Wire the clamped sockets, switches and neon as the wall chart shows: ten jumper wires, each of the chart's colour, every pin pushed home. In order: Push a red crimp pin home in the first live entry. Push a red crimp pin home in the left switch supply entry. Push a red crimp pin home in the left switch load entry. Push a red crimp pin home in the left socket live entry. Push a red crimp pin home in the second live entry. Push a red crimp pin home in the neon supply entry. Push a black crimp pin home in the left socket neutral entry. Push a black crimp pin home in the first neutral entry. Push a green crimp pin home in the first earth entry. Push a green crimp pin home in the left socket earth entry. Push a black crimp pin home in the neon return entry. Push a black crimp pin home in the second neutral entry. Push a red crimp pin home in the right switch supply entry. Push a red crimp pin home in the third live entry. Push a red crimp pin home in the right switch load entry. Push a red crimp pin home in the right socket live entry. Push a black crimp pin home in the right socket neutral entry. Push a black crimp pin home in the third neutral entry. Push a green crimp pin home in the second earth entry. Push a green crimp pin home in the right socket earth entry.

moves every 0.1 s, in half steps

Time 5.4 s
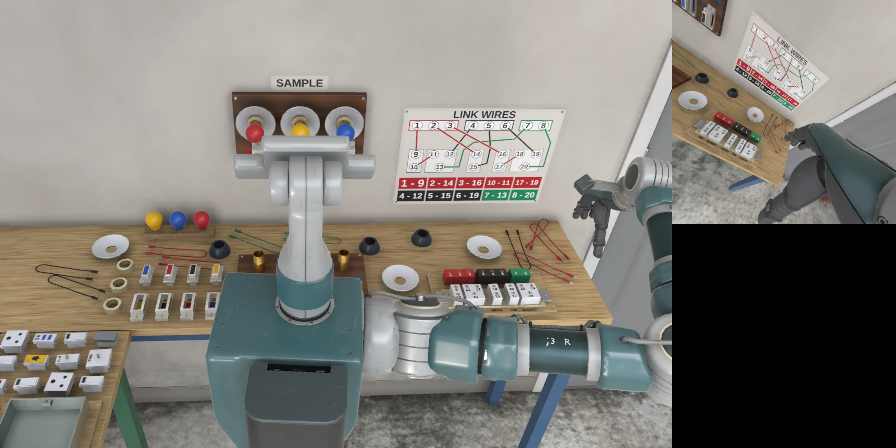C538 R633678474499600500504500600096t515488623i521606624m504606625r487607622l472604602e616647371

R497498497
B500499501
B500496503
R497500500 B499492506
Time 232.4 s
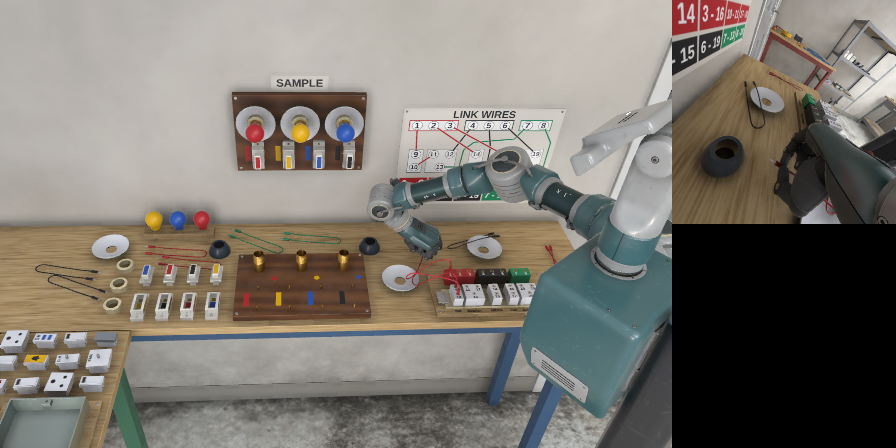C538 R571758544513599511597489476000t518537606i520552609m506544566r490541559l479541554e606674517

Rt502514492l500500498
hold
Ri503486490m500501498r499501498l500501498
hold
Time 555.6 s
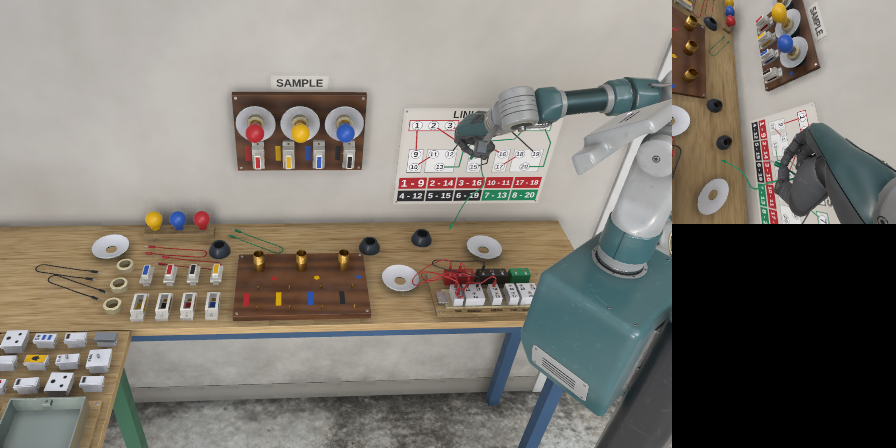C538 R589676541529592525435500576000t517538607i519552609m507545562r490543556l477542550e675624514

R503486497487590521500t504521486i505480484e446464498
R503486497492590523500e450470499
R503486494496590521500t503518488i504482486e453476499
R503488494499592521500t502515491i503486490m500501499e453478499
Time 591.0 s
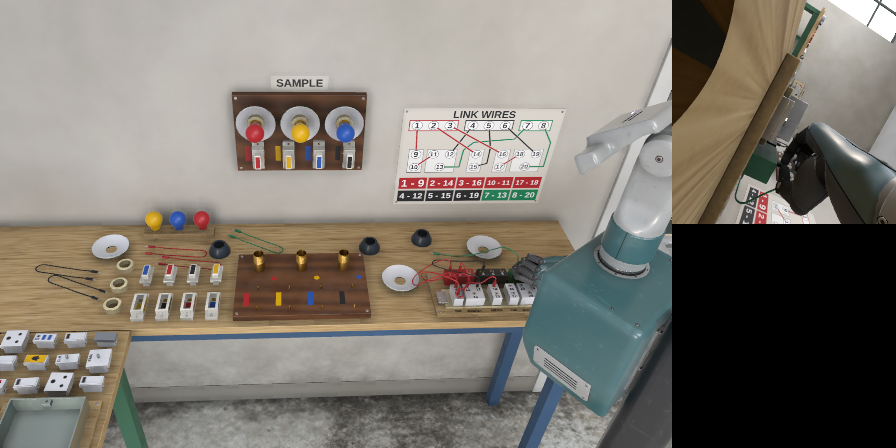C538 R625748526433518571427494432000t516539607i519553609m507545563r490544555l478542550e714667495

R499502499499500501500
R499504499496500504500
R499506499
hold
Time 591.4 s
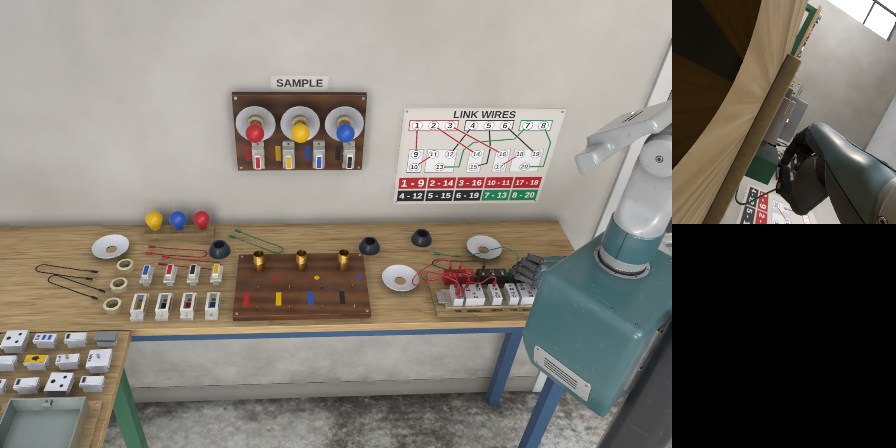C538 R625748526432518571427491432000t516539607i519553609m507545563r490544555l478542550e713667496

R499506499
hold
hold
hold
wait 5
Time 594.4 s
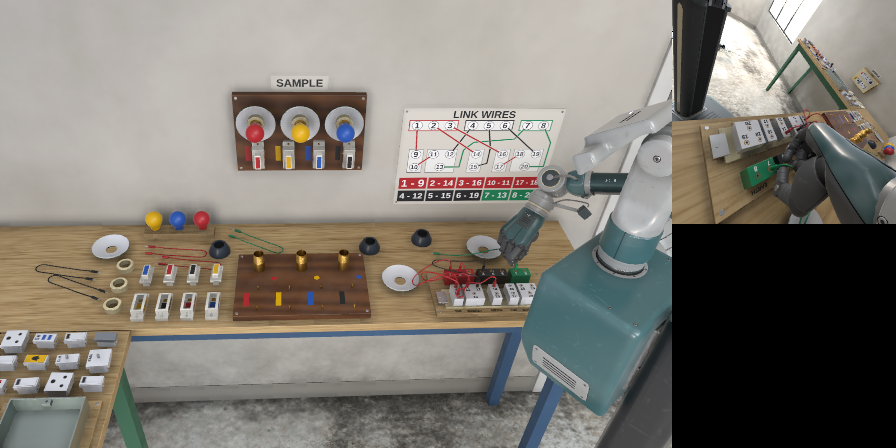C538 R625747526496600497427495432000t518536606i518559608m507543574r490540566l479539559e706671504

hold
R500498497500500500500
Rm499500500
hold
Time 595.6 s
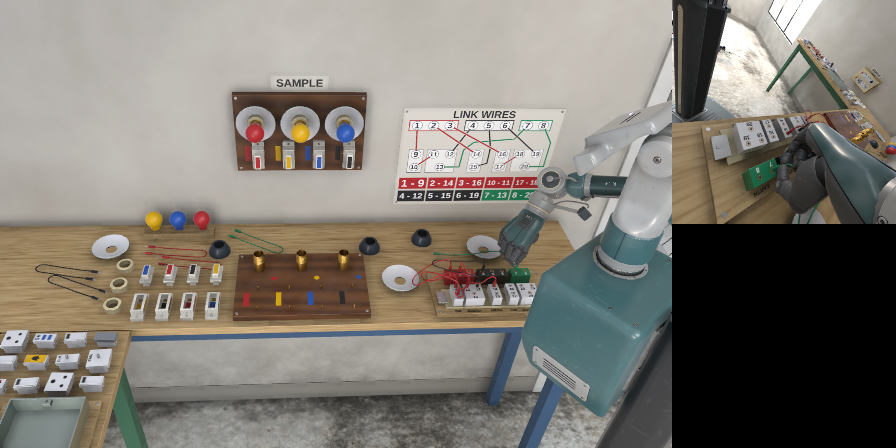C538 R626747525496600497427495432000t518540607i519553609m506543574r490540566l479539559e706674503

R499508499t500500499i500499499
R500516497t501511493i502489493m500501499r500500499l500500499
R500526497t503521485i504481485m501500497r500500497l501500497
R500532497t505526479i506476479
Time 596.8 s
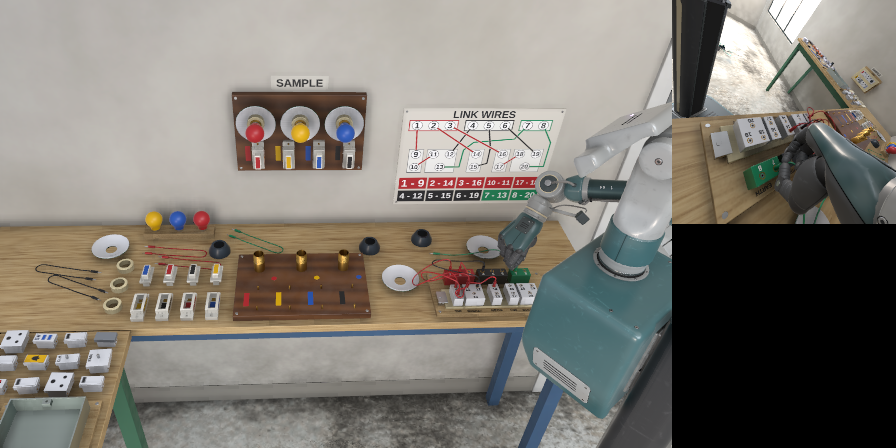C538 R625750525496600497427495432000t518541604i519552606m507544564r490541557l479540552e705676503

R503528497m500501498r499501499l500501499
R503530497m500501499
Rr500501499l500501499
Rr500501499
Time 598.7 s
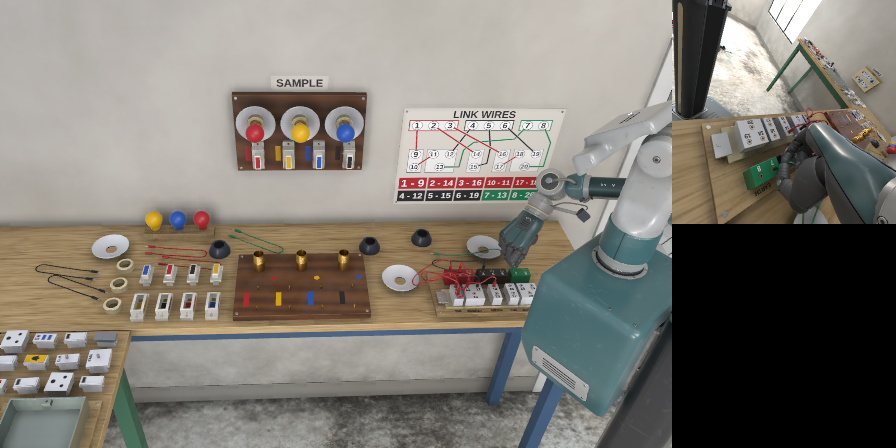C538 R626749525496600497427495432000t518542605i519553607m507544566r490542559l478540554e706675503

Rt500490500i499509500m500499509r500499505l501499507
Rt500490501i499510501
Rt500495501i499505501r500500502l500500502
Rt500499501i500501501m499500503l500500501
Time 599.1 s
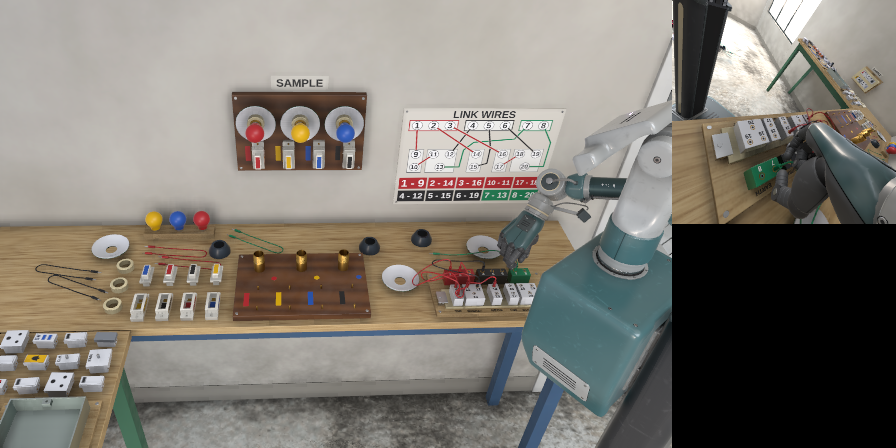C538 R626749525496600497427495432007t518532606i518563608m507544573r490541564l479539559e706675503

R499496499500498500500i500498500m499500502r500500502
R496480499501492501500t500501500r500500502
R494464500501484501500
R489458503501470501500
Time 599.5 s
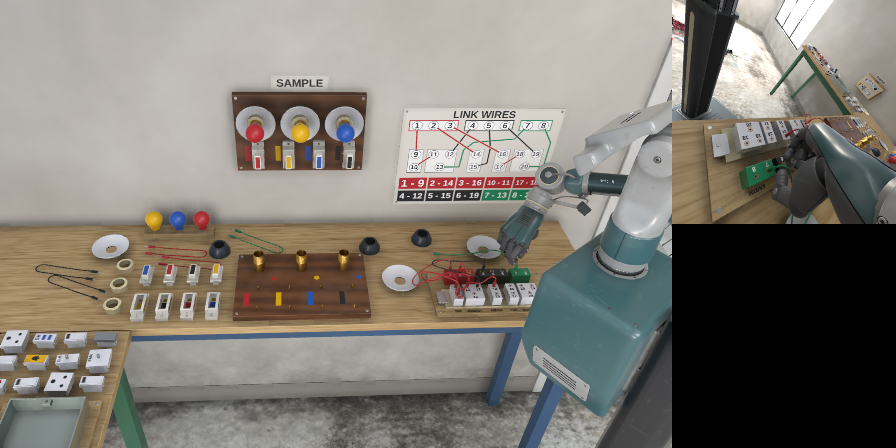C538 R625744526496600497433495426005t518532607i518561608m506543575r490541566l479539560e706675504

R483466506501458501500m500500499
R479474510501450504500
R479480510501444504500
R480484509501442504500
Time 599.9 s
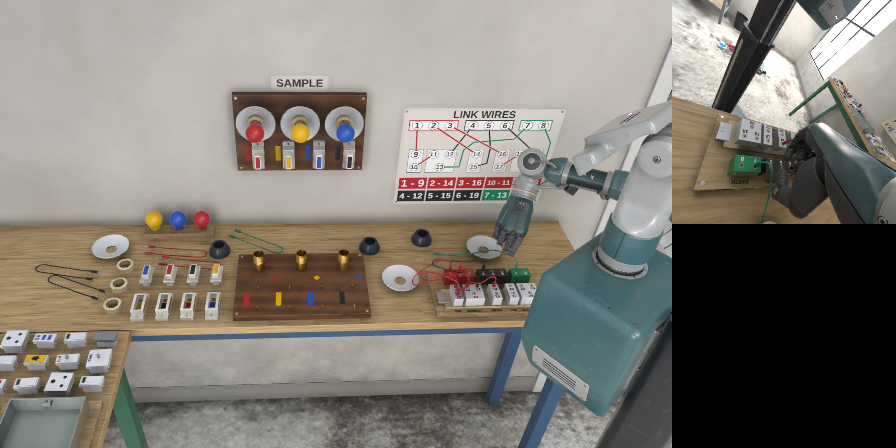C538 R621739528494600496465494406004t518533606i518561608m506543574r490541566l479539560e697684509

R480486509500440503500
R479490510500440503500
R479492510500442503500e438508532
R480494509500442503500e445484533
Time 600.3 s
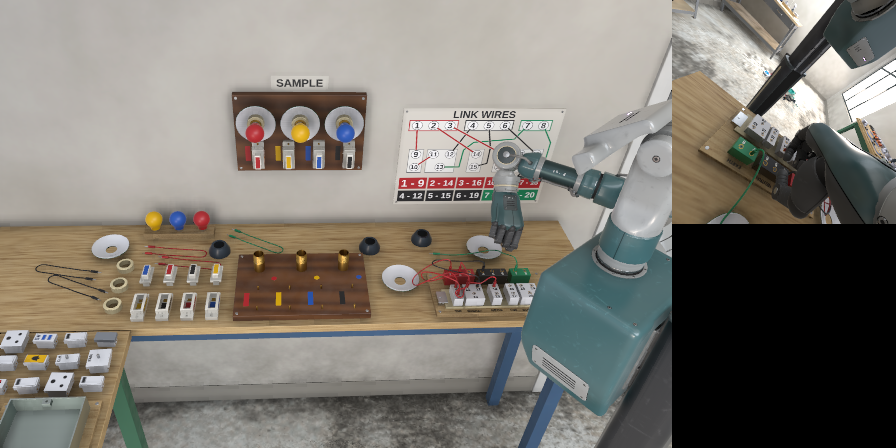C538 R617737530493599493503493400004t518533606i518561608m506543574r490541566l479539560e683690516

R480494509500442503500e447470534
R480496509499442504500e446472531
R480494511499442504500e449466529
R480496511497442503500e446456529
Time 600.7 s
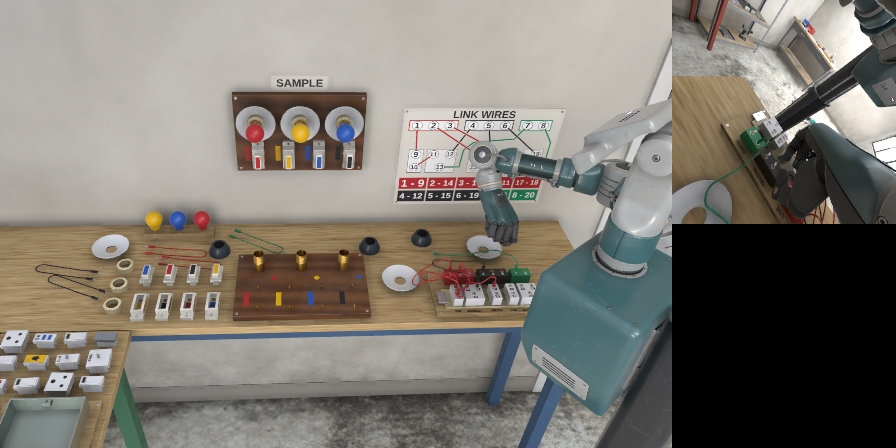C538 R612736533494599488549493413004t518533606i518561608m506543574r490541566l479539560e672684522

R480496511497442503500e449446526
R482498510497442503500e445444524
R482498510497442503500e448450519
R479498510496440501500e448462513
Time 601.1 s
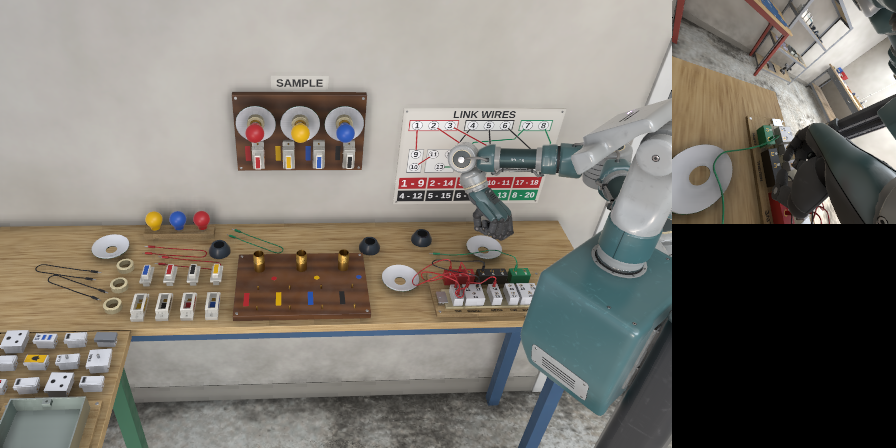C538 R608735536497599484581493442004t518533606i518561608m506543574r490541566l479539560e661672527

R479498510496440501500e451464510
R479500510496442501500e449464509
R480500511497442500500e452458506
R482500510497448500500
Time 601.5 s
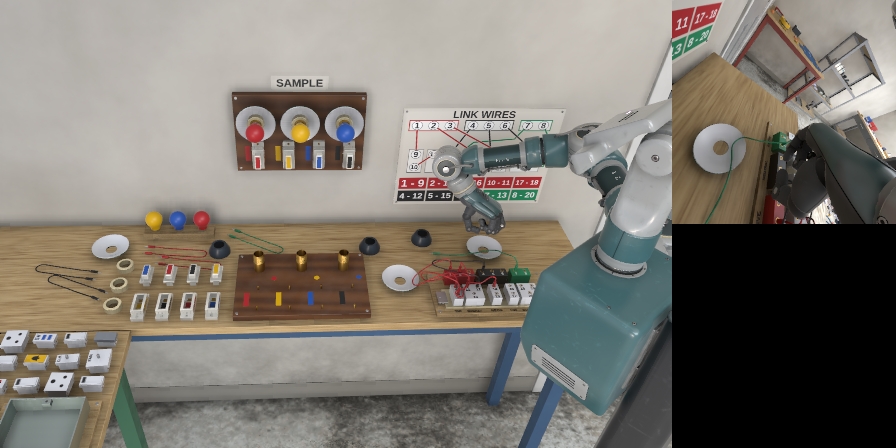C538 R604735539505598481598492481004t518533606i518561608m506543574r490541566l479539560e651664529

R484502507497456500500
R490502504497468500500
R493500501500478500500
R497498500
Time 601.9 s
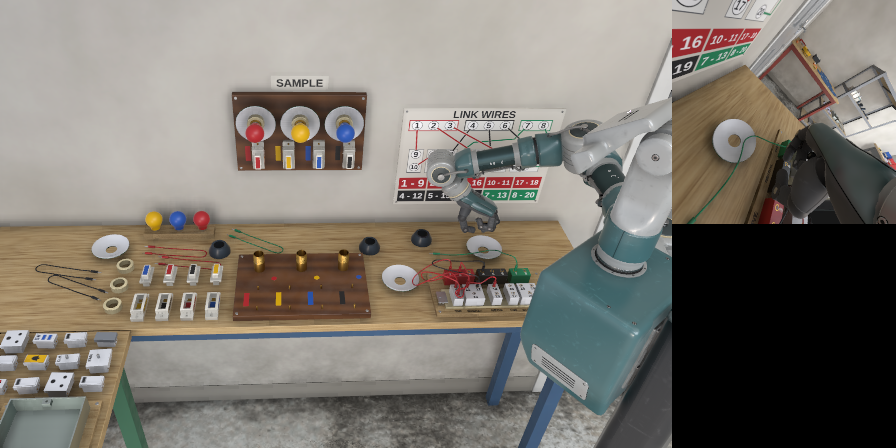C538 R602736541509598481600492502004t518533606i518561608m506543574r490541566l479539560e647663529

hold
R500498497500500500500
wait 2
R496500499500492500500
R493502501499482499500
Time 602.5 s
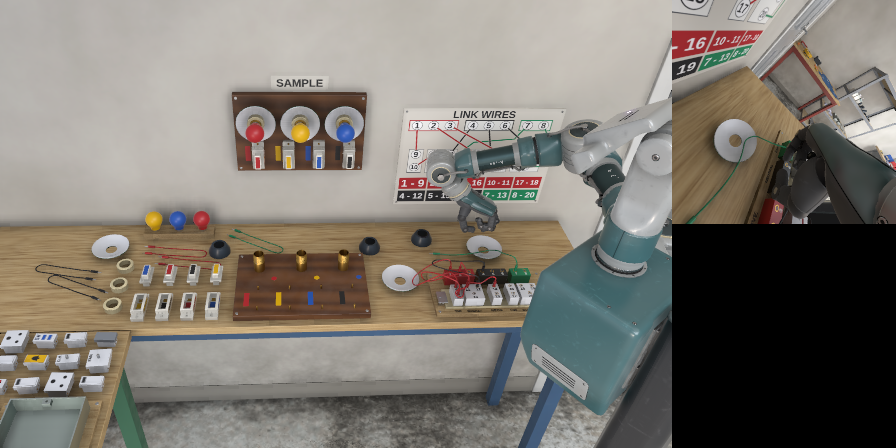C538 R602736541509598481600492505004t518533606i518561608m506543574r490541566l479539560e647662529

R489502503499472499500
R486502506497464500500
R483504509497454500500
R482506510497446497500e465452496
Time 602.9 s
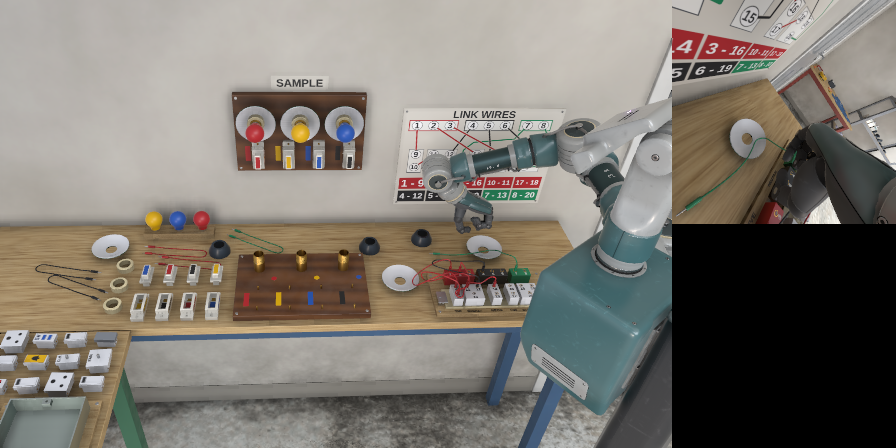C538 R600737543514597481595492530004t518533606i518561608m506543574r490541566l479539560e644662529

R480508511497442497500e465450496
R477506514497442497500
R479514513497442497500
R479516513499442496500
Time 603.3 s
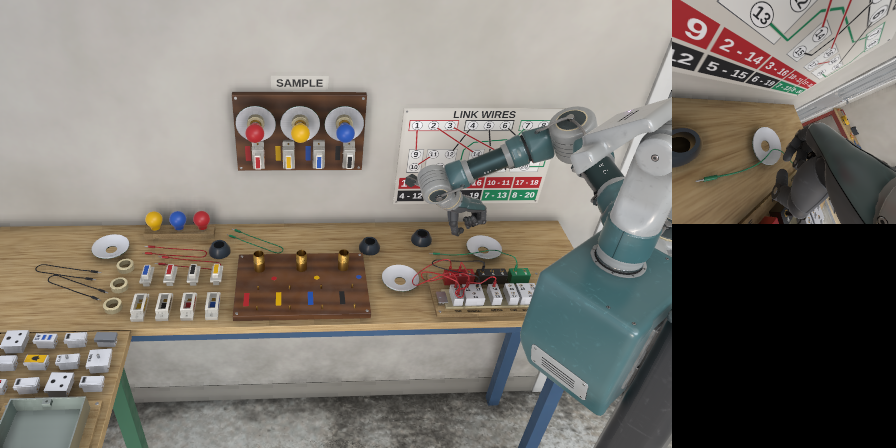C538 R595739546523596487574491567004t518533606i518561608m506543574r490541566l479539560e638655528

R479518510499442496500e497504500
R477522511500442497500e504510501
R477528511500442497500e504510501
R479530510500442497500
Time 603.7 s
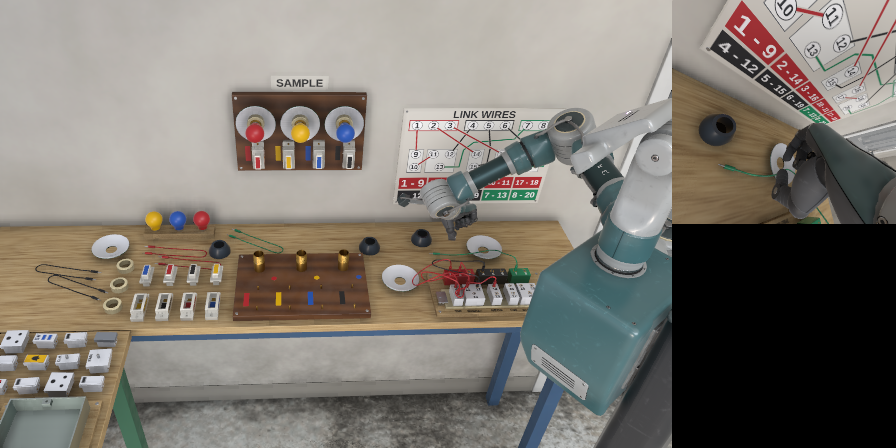C538 R592743549529596496544491589004t518533606i518561608m506543574r490541566l479539560e638656528

R480532509501448496500e511524503
R484534507501458496500e511530503
R489534506500470497500e507522501
R493530501500480500500
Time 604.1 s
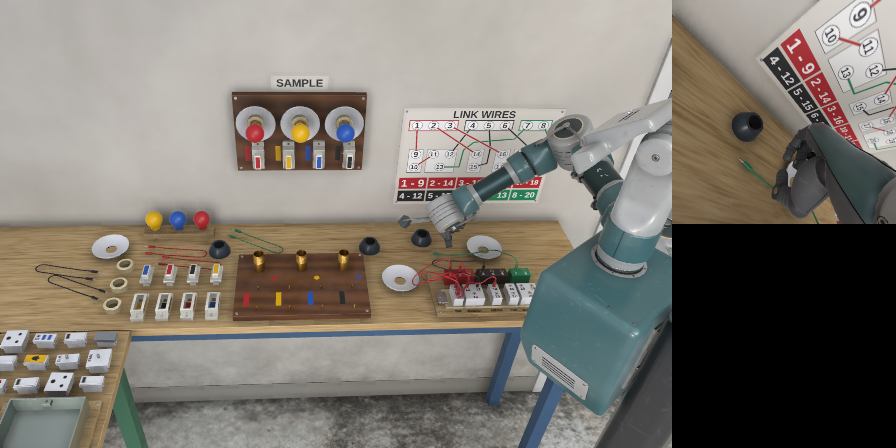C538 R588751552532594507508490599004t518533606i518561608m506543574r490541566l479539560e640660529

R496516499
hold
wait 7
R501500499
hold
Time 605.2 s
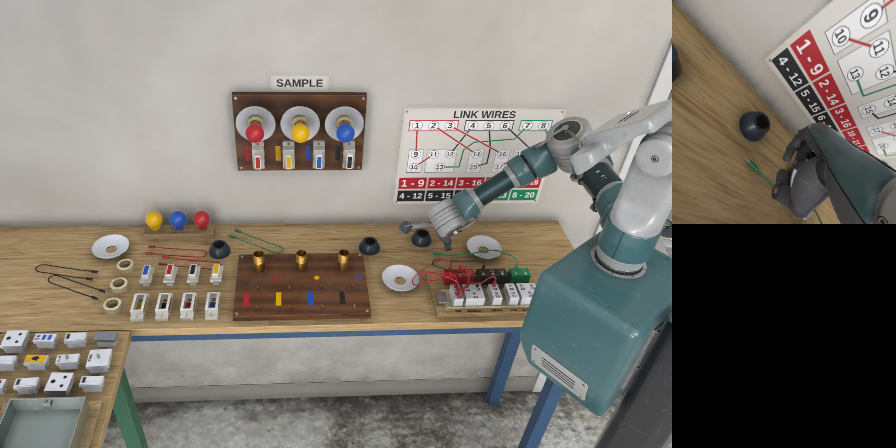C538 R587754553531595508504490599004t518533606i518561608m506543574r490541566l479539560e640661529

hold
R500498497
hold
Rt500498500i500502500
R497504497501500510500
R494510494502500521500
R493516493502502530500
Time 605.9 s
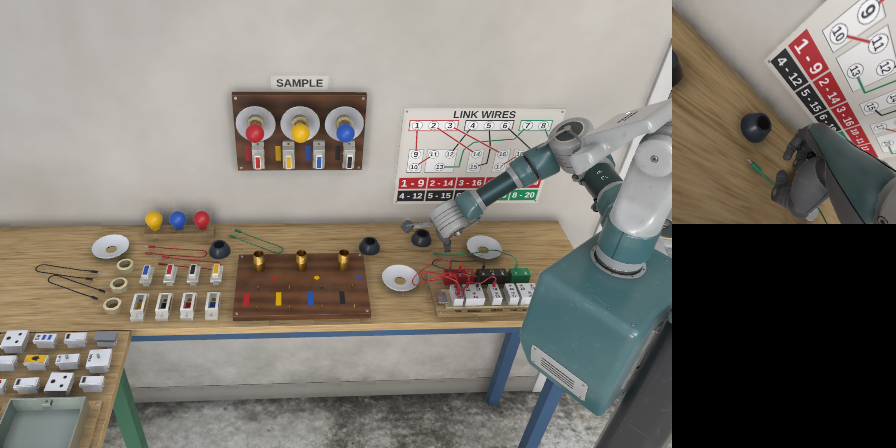C538 R587755552525597509505490599007t518531606i518563608m506543574r490541566l479539560e642662529

R489522492503502537500
R487528490503502540500
R489532492505502538500
R491528494504502530500
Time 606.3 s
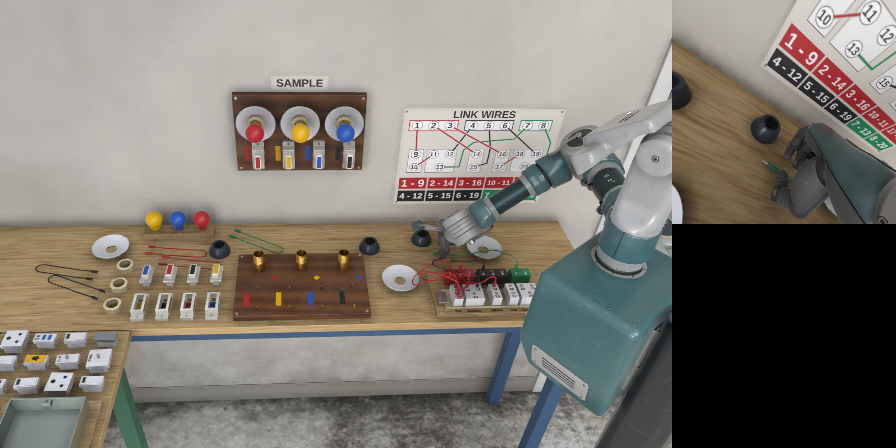C538 R584760551501599510509490599007t518531606i518563608m506543574r490541566l479539560e650667529

R494524494502500518500
R499518496501500510500
R499512499
hold
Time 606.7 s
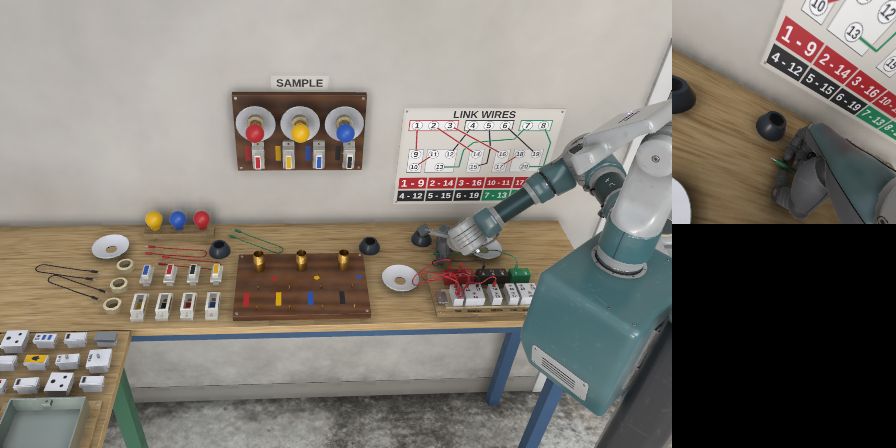C538 R582765551489599512511490599007t517531606i518563608m506543574r490541566l479539560e652670528

R499504499500500500500
hold
hold
R501500499t500502501i500497500
R501496499t500504501i500495500
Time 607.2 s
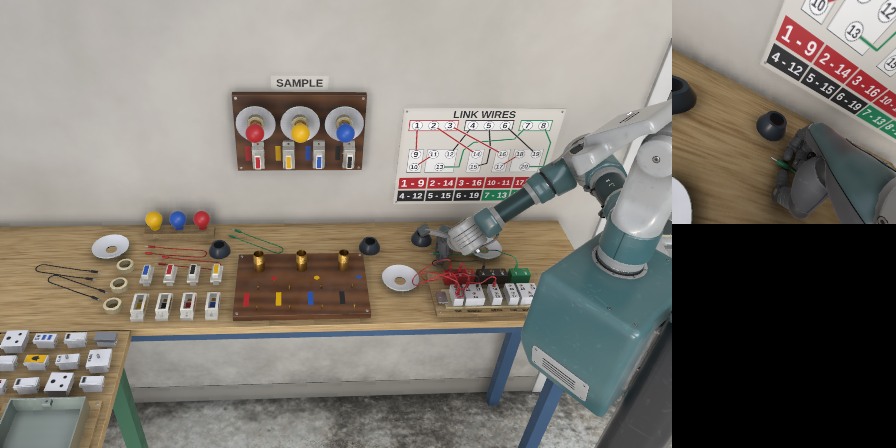C538 R582765551489599511511490599005t517532606i518562608m506543574r490541566l479539560e652670528

Ri500495500
Ri500495500
Rt501502500i501495500
Ri501495500
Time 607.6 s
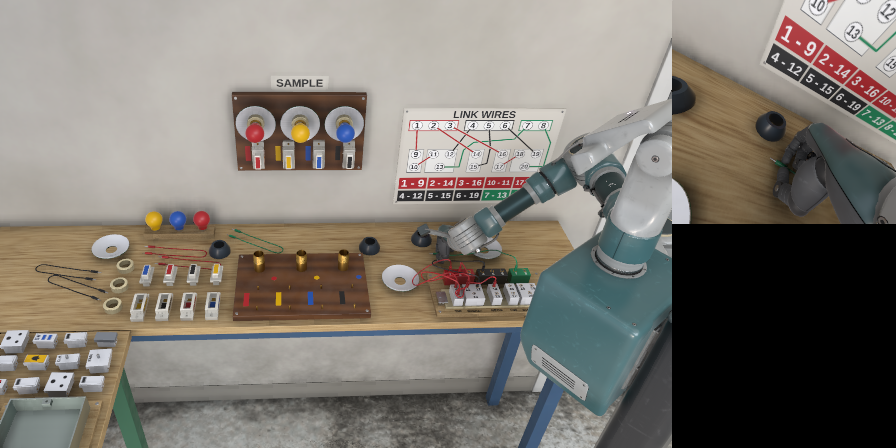C538 R582765551489599511511490599000t518536606i519556608m506543574r490541566l479539560e652670528

Rt500502500i501495499
Rt499500500i500499499
Rt500504497i501495496m500500499r500500499l500500499
Ri501495497m500500498r500500498l500500498
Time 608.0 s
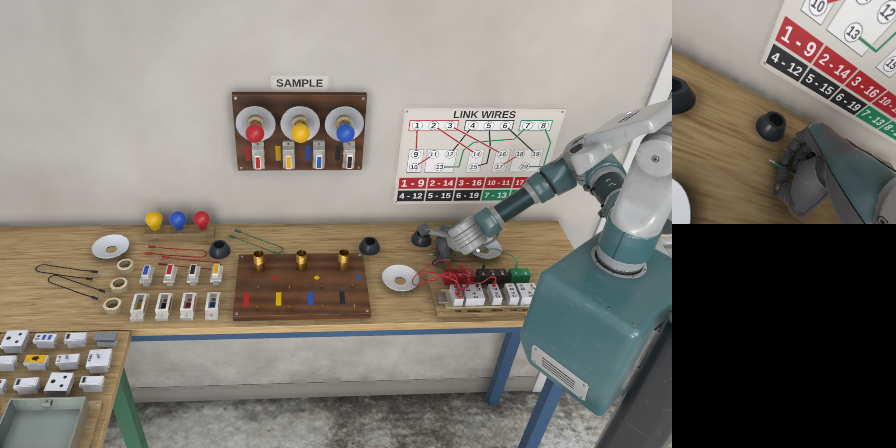C538 R582764551489599511511490599000t517537606i519554607m506543573r490541565l479539559e652670528

R499494499t501505497i501494497r500500497
R500490497t501506497i501494497m500500498l500500498
R500480497t501507497i501493497m500500498
R500474497t501508496i501493496r500500499
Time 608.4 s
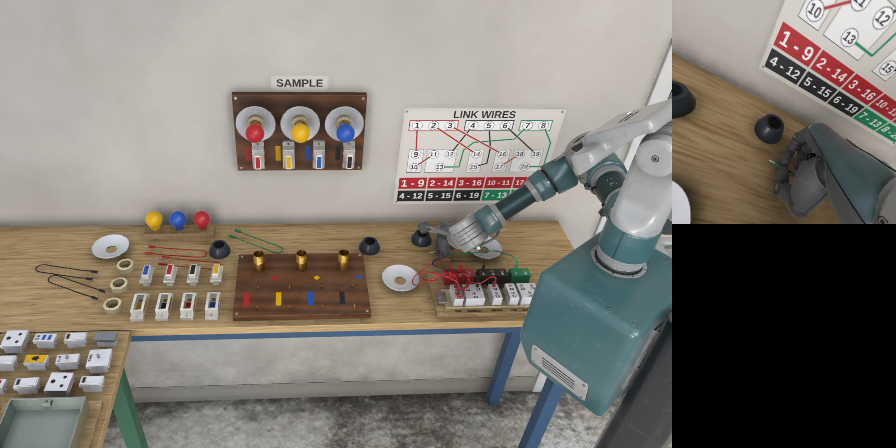C538 R582763551489599511511490599000t518537606i520553608m506543571r490540563l478539557e653669529

R500470497t501509496i501492496m500501498l501501499
R500472497t501510495i501491495r500501499
hold
R500494497t501510494i500490493l500500499
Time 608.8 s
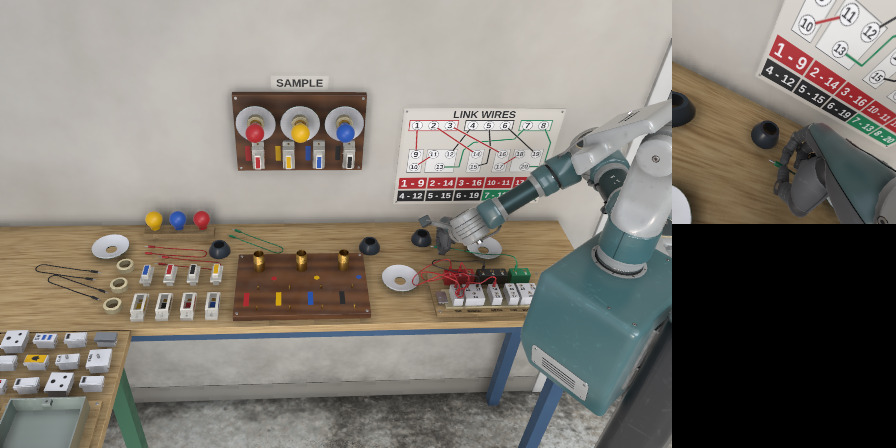C538 R582758551489599512511490599000t518538606i520553608m506544569r491541562l479540556e654667529

hold
Rt502511493i501489492m500500499r499500499
hold
Rt502513493i501488492l500500499
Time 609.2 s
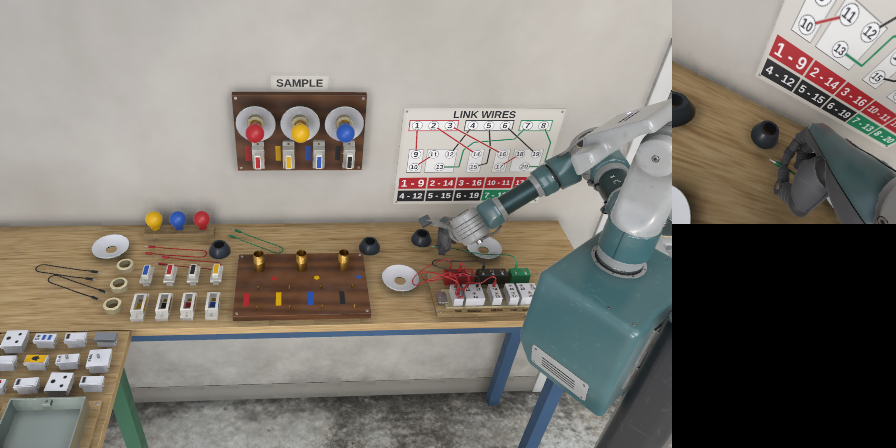C538 R582758551489599511511490599000t518538606i519552608m506544568r490541561l479540555e655667529

Ri503487491r500500499
R500494497500502500500t502514492i503486491
R500476494500508497500
R500454489499520496500t502515491i503485489m500500499
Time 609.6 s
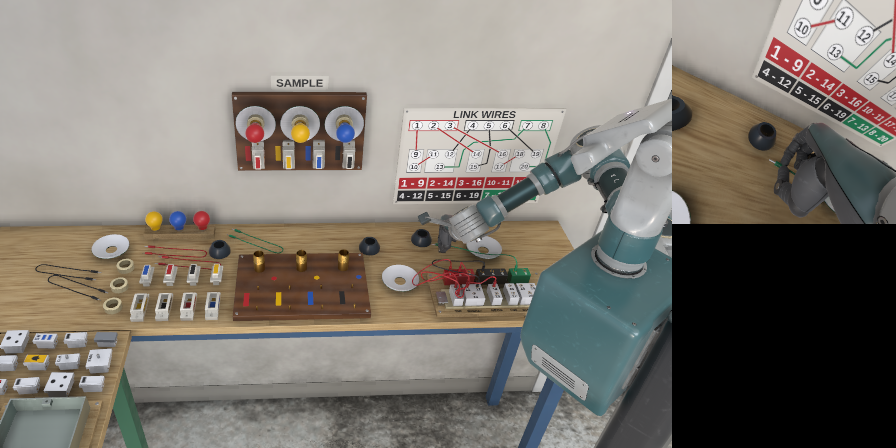C538 R583754551490599512515490598000t518538606i519552608m506544568r490541560l478540555e654666529

R500436483497534492500
R503428477496548487500t502517490i503484488r500501499
R504432473493558484500e448472502
R505442472489564483500t503518489i504483487m500500499l500501499e443480500
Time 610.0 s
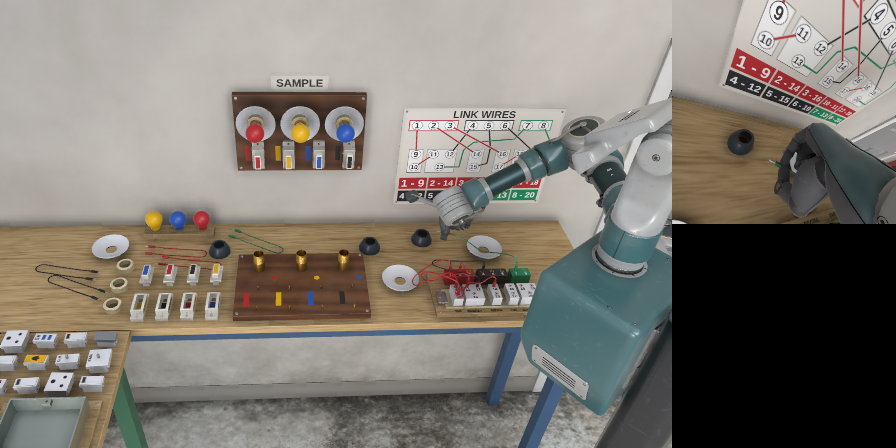C538 R584742547501600510543491590000t517538606i519552608m506544567r490542560l478540554e647660529

R507456470487568485500e441486498
R507470470486568486500t503519488i504482486r500500499e441480495
R507478470484568487500e443468492
R505480472483568489500t503520487i504481486m500500499l501500499e446462489
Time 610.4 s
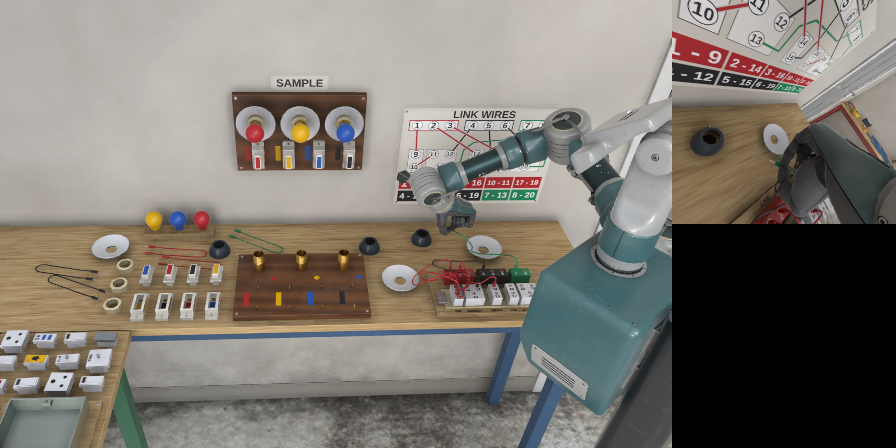C538 R586734540513599494583492556000t517538606i519552608m506544566r490542559l478541554e635655528

R505486472482568493500i504481485e465484493
R505490472482568496500t504521486i505480484r500500499e489518500
R508494472480566497500e504534504
R510496473480566497500t504522485i505479483m500500499
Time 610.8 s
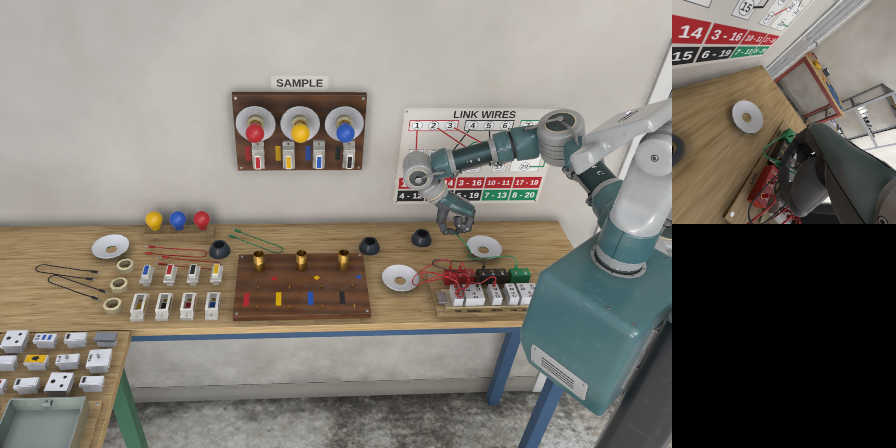C538 R587732534509596475599494511000t517538606i519552608m506544565r490542558l479541553e632656528

R507496473480566500500
R508498472482566504500t504523483i506478482r500501499
R508498472482566507500
R508498472483566509500t504524482i506478480l500500499
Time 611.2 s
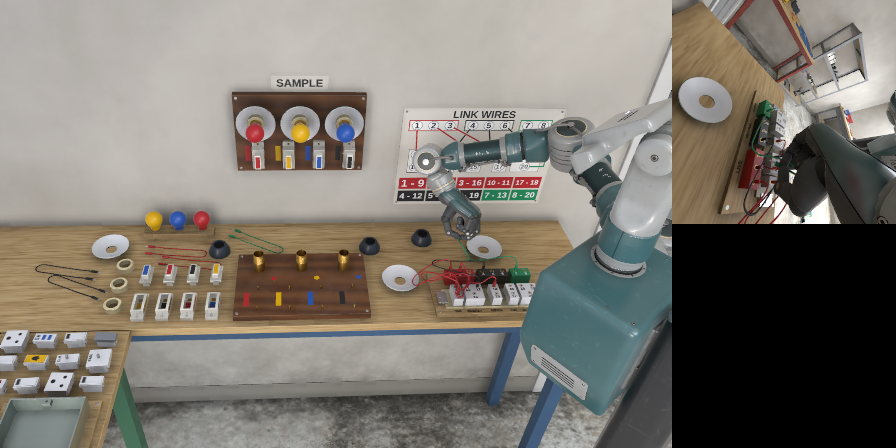C538 R588732528490592462593495464000t517538606i519552608m506544565r490543557l479541553e639661529

R508498472483566511500
R510500470485566513500t504525481i506477479m500501499
R510500470486566514500
R508502469487564516500t504526480i506476478r500500499e593508488
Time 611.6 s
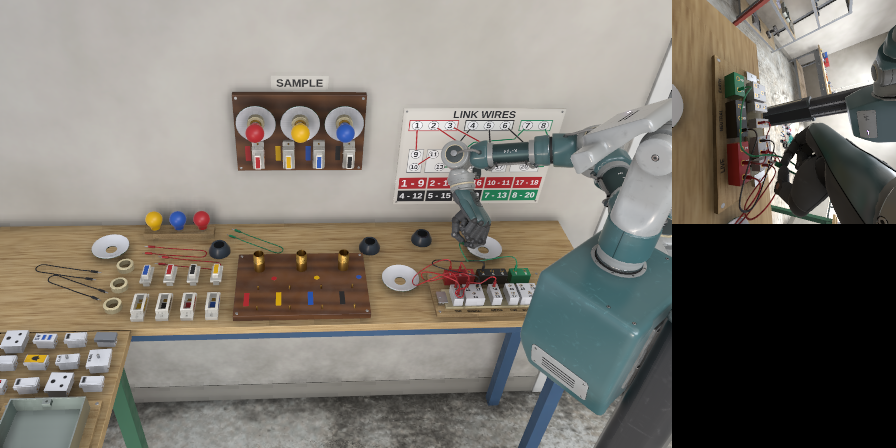C538 R589732522464586464566496425000t517538607i519552608m506545564r490543557l478541552e656665528

R508502469489564517500
R508502469493566518500t505527479i506475477m500500499l500501499
R508504469494566520500
R508506469497566520500
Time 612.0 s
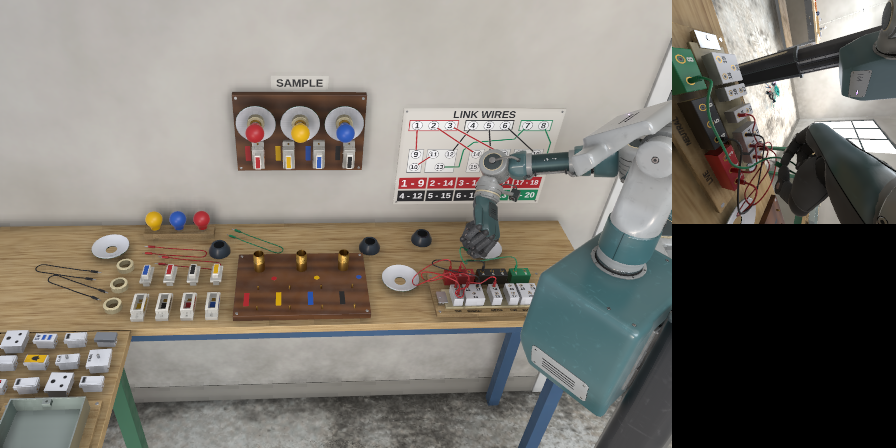C538 R589732517440578483524497403000t517538607i519552609m506545563r490542556l478542551e678666523

R508510469500564520500
R508510469502564521500
R507514467504564521500
R505518466506566520500
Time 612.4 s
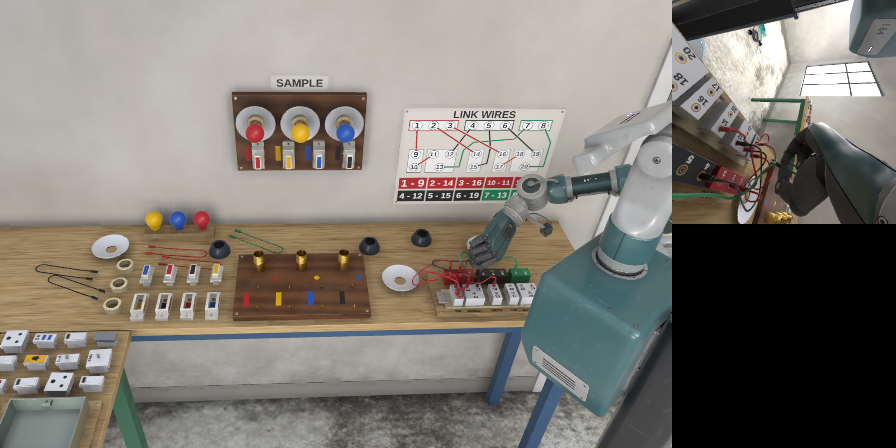C538 R591734513430571511483498402000t517538607i519552609m506545563r490542556l478542551e698668511

R505522466510566518500
R507522467511562517500
R504518473510548513500
R503514480509532508500
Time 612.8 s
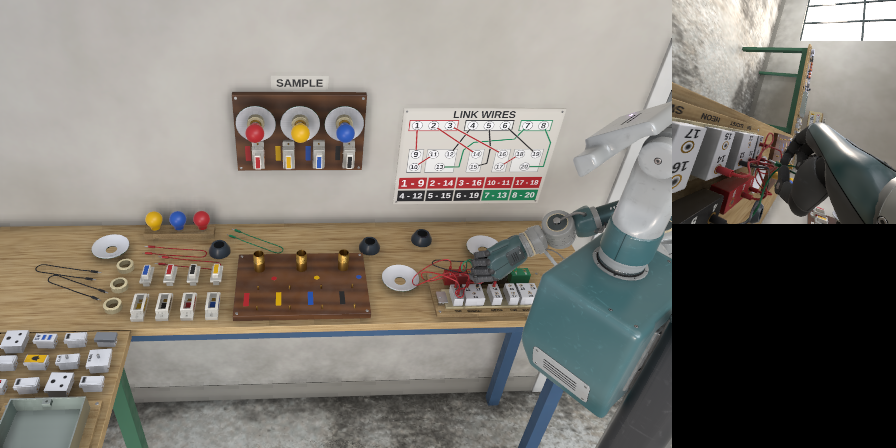C538 R592739509436561547441499420000t517538607i519552609m506545563r490542556l478542551e707668503

R501512484507524504500
R500512486507524504500
R497510486504522504500
R497506486504516504500
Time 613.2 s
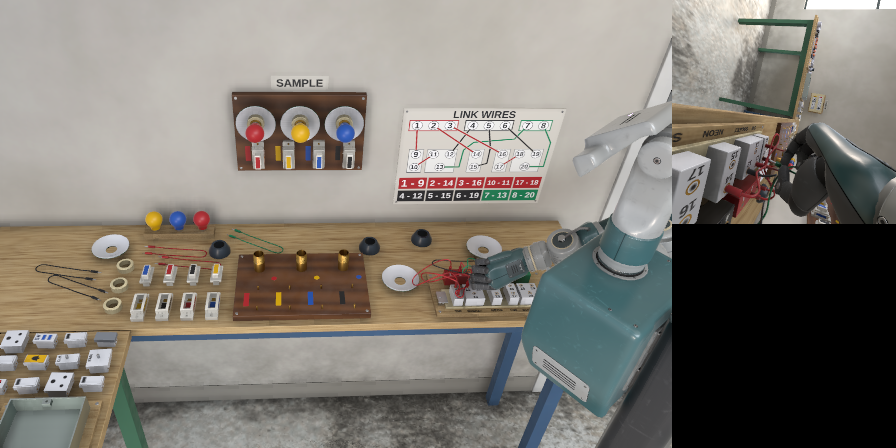C538 R593742507443557559428500430000t517538607i519552609m506545563r490542556l478542551e707669503

R497500492503508503500
R499498496e503502494
hold
hold
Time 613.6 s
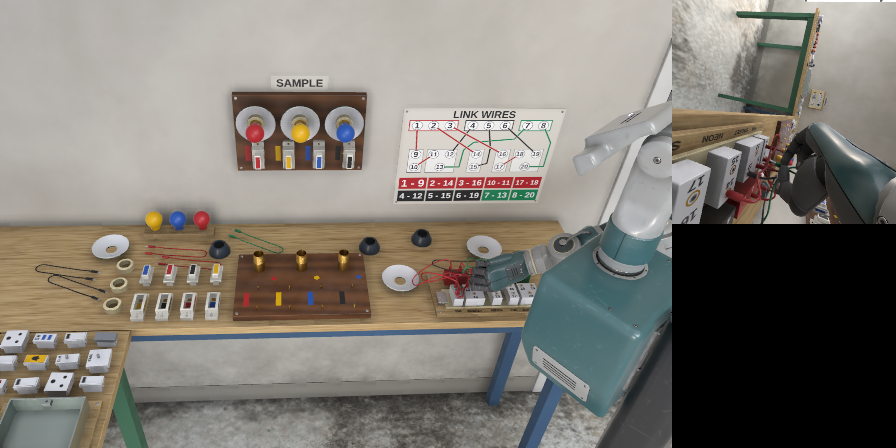C538 R593742507444556561427500432000t517538607i519552609m506545563r490542556l478542551e707670503

hold
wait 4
R496498496
hold
R496498496
